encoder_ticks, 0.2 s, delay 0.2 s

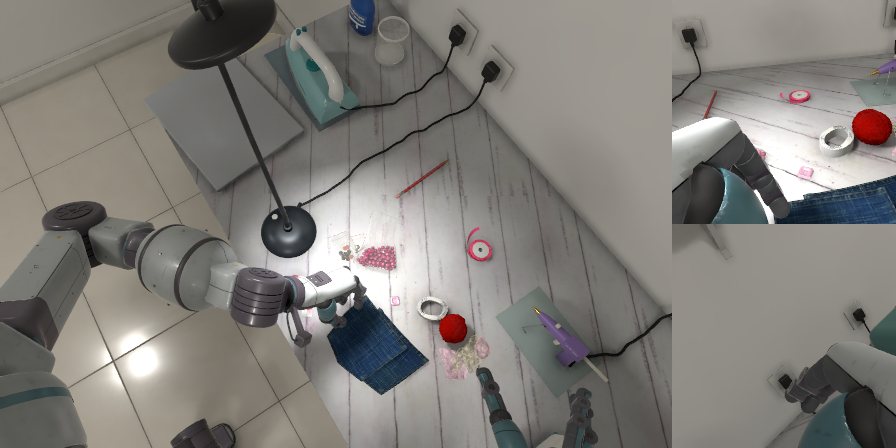R joints 52 24 -16 135 5 -76 101, 730 -131 281, 67 63 -38, 70 -72 4, 119, tips 21 -14 152, 30 130 154, 6 130 155. L joints 47 49 -33 137 25 -77 79, 590 143 53, 11 -40 -91, -97 -25 0, 15, tips 21 -33 154, 23 -83 155, 9 -54 93. Torso joints 379. Camera 469 33 986, 20 29 -94, 84 -54 2
2638,2323,1862,3583,2100,1180,3195,119,21,-14,152,30,130,154,6,130,155,2581,2610,1677,3604,2334,1170,2944,15,21,-33,154,23,-83,155,9,-54,93,379

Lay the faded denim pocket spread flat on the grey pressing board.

2638,2323,1863,3584,2101,1180,3195,119,21,-14,152,30,130,154,6,130,155,2633,2561,1602,3582,2276,1053,2907,18,21,-31,154,22,-84,155,9,-54,93,379
